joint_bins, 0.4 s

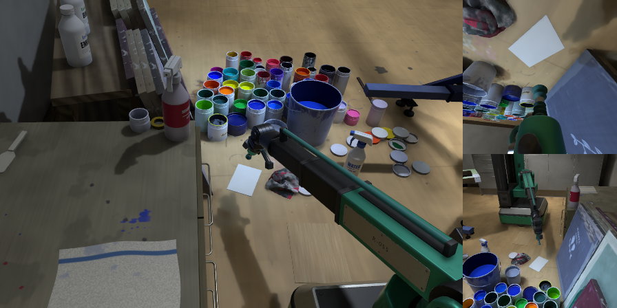R joints 70 74 148 152 0 -52 -23, 336 -772 181, 14 -35 -93, 74 66 -14, 40. Torso joints 75. Camera 547 242 1186, -10 -71 -69, -99 9 5

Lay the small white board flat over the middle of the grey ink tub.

131 119 156 156 128 98 144 255 128
